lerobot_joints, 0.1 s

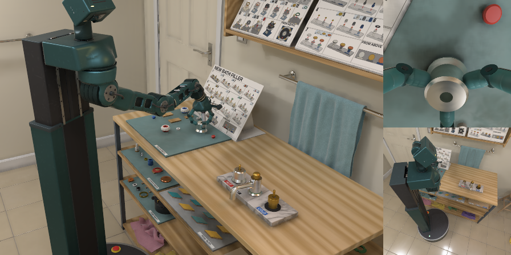R joints -85 58 42 -12 -62 -161, 161 634 38, 0 0 -100, -38 -92 0, 42, tips 0 -30 138, 25 14 136, -25 14 136. Torso joints 558. Base. Camera 1005 -1016 899, -43 79 -42, 87 48 1
{"j1.pos": -84.5, "j2.pos": 57.7, "j3.pos": 42.0, "j4.pos": -12.3, "j5.pos": -61.6, "j6.pos": -160.8, "grip.pos": 28, "thumb_x.pos": 0.0, "thumb_y.pos": -30.4, "thumb_z.pos": 137.7, "index_x.pos": 25.0, "index_y.pos": 14.4, "index_z.pos": 135.7, "middle_x.pos": -24.7, "middle_y.pos": 14.3, "middle_z.pos": 136.0, "t1.pos": 558.2, "forward.pos": 0.0, "left.pos": 0.0, "turn_left.pos": 0.0}

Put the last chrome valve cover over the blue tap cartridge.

{"j1.pos": -84.5, "j2.pos": 58.5, "j3.pos": 47.4, "j4.pos": -11.7, "j5.pos": -67.5, "j6.pos": -162.2, "grip.pos": 19, "thumb_x.pos": 0.0, "thumb_y.pos": -22.3, "thumb_z.pos": 133.3, "index_x.pos": 12.8, "index_y.pos": 7.9, "index_z.pos": 128.5, "middle_x.pos": -12.4, "middle_y.pos": 7.2, "middle_z.pos": 129.0, "t1.pos": 558.3, "forward.pos": 0.0, "left.pos": 0.0, "turn_left.pos": 0.0}
